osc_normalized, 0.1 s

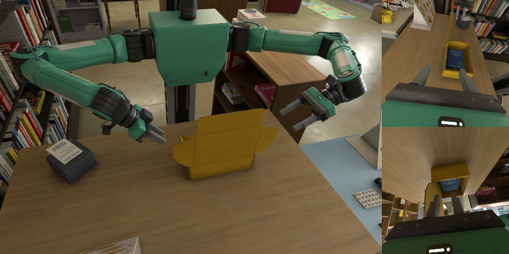R 553 -210 191, 0 66 -75, -100 0 -1, 27. L 613 212 237, 0 -85 -53, -100 0 -1, 70. Base. Camera 1120 -268 750, -71 20 -67, 25 97 3

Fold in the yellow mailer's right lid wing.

[0.046, -0.023, 0.023, 0.101, -0.005, 0.001, 0.63, 0.000, 0.000, 0.000, 0.000, 0.000, 0.000, -0.27, 0.000, 0.000, 0.000]
